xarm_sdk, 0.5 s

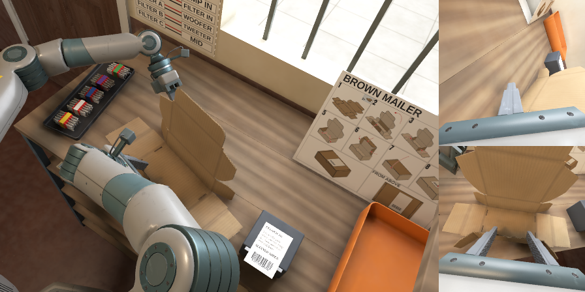R 514 123 88, 55 4 -83, 9 -100 0, 81. L 705 248 39, 2 -74 -67, -15 -67 73, 0. Base. Camera 334 -270 888, 40 39 -83, 80 -60 10
right.set_servo_cartesian([514.1, 122.5, 87.9, 179.7, -33.6, 5.1])
right.set_gripper_position(541)
left.set_servo_cartesian([704.9, 248.0, 38.6, 132.7, -7.2, -5.1])
left.set_gripper_position(0)
base.move(0.0, 0.0, 0.0)

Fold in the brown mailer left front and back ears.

right.set_servo_cartesian([557.5, 96.8, 16.6, 180.1, -33.9, 5.4])
left.set_servo_cartesian([690.4, 248.0, 31.5, 131.9, -0.2, 5.0])
left.set_gripper_position(3)
